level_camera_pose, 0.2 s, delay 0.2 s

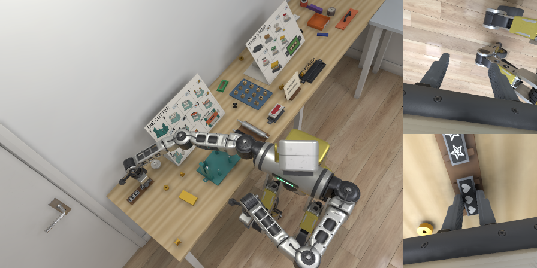R -598 1551 732, 0 100 0, -75 0 67, 22. L -45 1473 477, 0 100 0, 63 0 77, 64. Base. Camera 1576, -16 83 54, 98 18 0
R351888433500600500425500567022 L489868369500600500563500577064 B500500500

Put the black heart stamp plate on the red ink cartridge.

R352881433500600500423500564018
